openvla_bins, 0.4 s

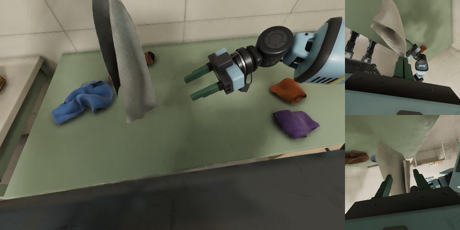R 54 -78 397, -88 40 27, 22 83 -52, 57. L -104 -198 192, 50 40 77, 67 -74 -4, 2. Base. Head -8 58. Camera 1282, 0 -53 -85

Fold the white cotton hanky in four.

100 143 134 122 94 126 111 128 128 128 128 128 128 0 128 128 128 128 128
